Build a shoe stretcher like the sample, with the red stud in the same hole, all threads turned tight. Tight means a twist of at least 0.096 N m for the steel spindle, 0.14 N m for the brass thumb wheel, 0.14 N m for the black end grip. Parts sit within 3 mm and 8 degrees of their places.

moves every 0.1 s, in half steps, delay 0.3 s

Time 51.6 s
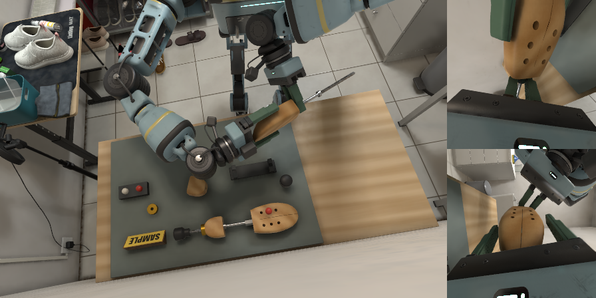C568 R518653324586500550491402516096e419650353 L534657332541562433469579553015e579587364

R500500500407498444500e511530505
R500500500408500442500
R500498500406500443500
R502500501406498443500e513528505
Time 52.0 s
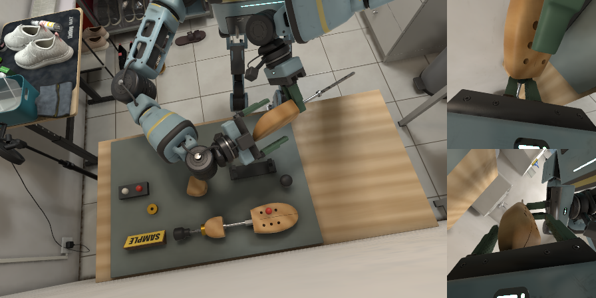C568 R518653324586500551454457578096e420658354 L534657332541562433469579553015e579587364

R502500501406498443500
R500500500406500443500
R500498500407500444500
R500500500407498444500
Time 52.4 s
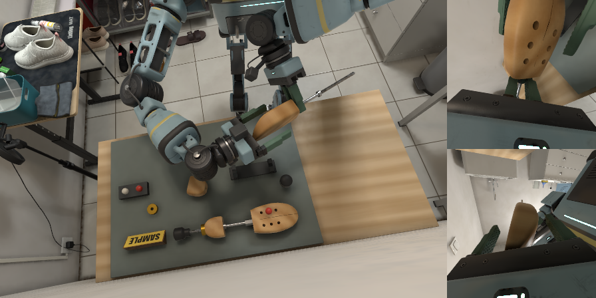C568 R518653324586500550452528583096e423664356 L534657332541562433469579553015e579587364

R500500500412498448500e520522506
R500500500445500467500
R502498501481500488500
hold
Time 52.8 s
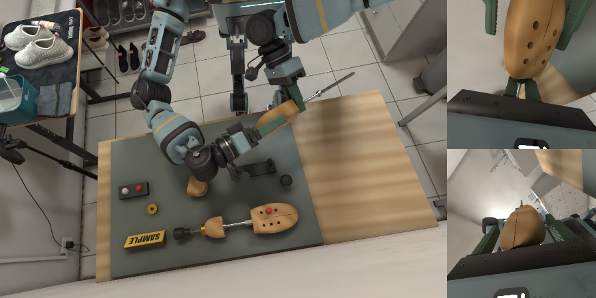C568 R518653324586500551483594530096e427672357 L534657332541562433469579553015e580587364

R500500500
R500500500500500500460
R500500500500500500460
R500500500500500500460
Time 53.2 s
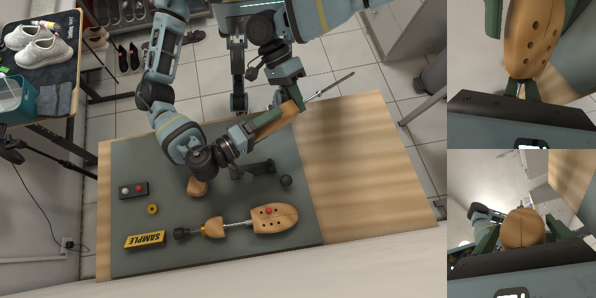C568 R518653324586500551497600505096e429673358 L534657332541562433469579553015e579587364

R500498500500500500460
R500498500507500504490
R500500500540500523490
R499500502574502544490
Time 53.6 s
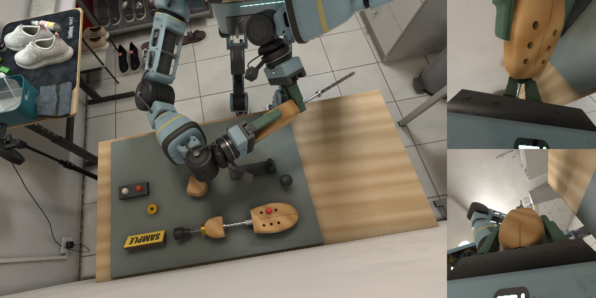C568 R518653324586500551497600505078e429673358 L534657332541562433468579553015e579587364

R499498502587502553500e477470493
R500498500590500553500
R500498500592500553500
R500498500591502555500e481466493
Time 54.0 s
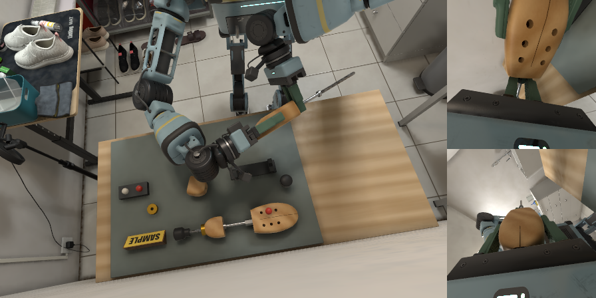C568 R518654324586500551485595526077e427671357 L534657332541562433468579553015e580587364

R500498500591502555500
R500498500592502553500
R501498498591504555500
R501498498589504554500e485464495
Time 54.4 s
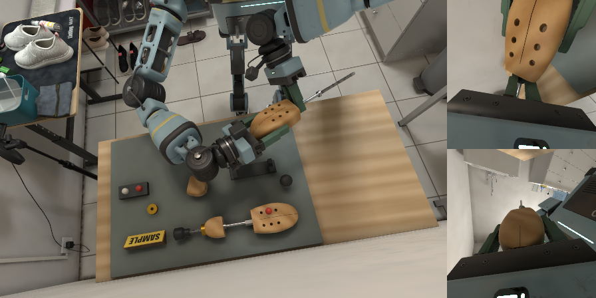C568 R518654324586500551454545577077e423664355 L534656332541562433468579553015e580587364

R501498498589504554500
R501498498590504557500
R502500496590502557500
R502500496590502557500
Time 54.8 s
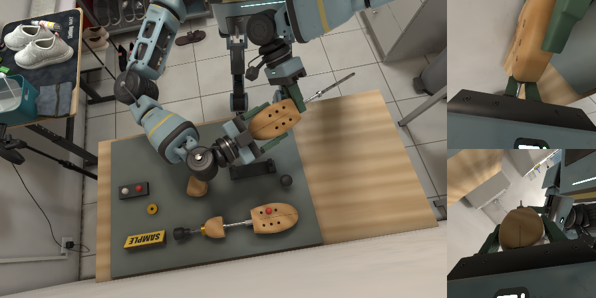C568 R518653325586499552453457577077e420657354 L534656332540562432468579553015e580587364

R501500498590504557500e490462497
R501500498590504557500
R501502498590502557500
R499502497590502557500
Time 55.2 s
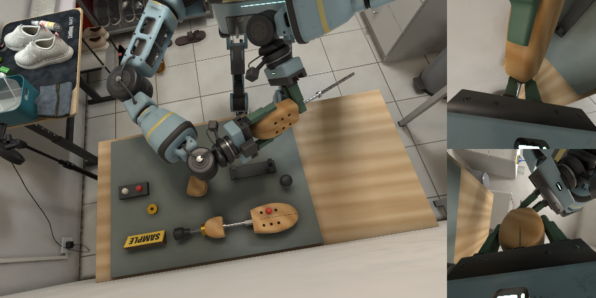C568 R518653325585499552483405525077e419651353 L534657332541562433467579552015e580587364

R499502497590500557500e504458493
R499502497590500557500
R499502497588500556500
R498504499590500557500
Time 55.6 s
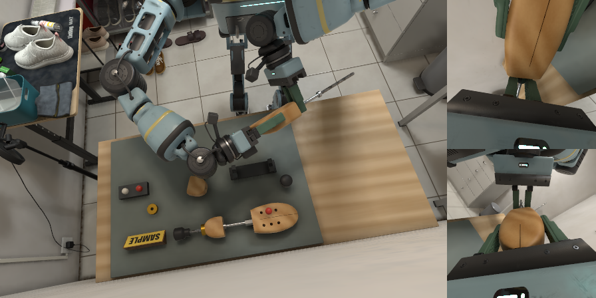C568 R518653325586499551523412458077e418644352 L534657332541562433468579553015e580587364

R498504499590500557500
R498504499590500557500e512462495
R498504499590498557500
R498504499590498557500
